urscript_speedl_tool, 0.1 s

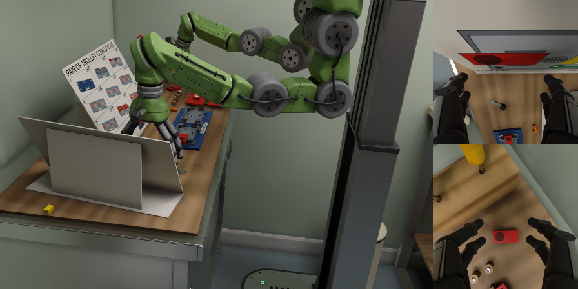R -157 553 1922, -29 93 24, 63 0 77, 76, tips 18 -46 147, 18 46 146, -18 46 147, -18 -46 146. L -138 505 1058, 0 100 0, -96 0 29, 126, tips 18 74 147, 18 -74 147, -18 -74 147, -18 74 147. Base. Camera 621, 3 41 91, 100 -6 0

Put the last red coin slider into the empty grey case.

speedl(in_tool([-0.005, -0.003, -0.006, 0.00, 0.00, 0.00]), a=5) # right
rq_move(101) # right
set_thumb([0.000, 0.000, 0.000]) # right
set_index([0.000, 0.000, 0.000]) # right
set_middle([0.000, 0.000, 0.000]) # right
set_ring([0.000, 0.000, 0.000]) # right
speedl(in_tool([0.000, 0.000, 0.000, 0.00, 0.00, 0.00]), a=5) # left
rq_move(0) # left
set_thumb([0.000, 0.000, 0.000]) # left
set_index([0.000, 0.000, 0.000]) # left
set_middle([0.000, 0.000, 0.000]) # left
set_ring([0.000, 0.000, 0.000]) # left
set_base([0.000, 0.000, 0.00])
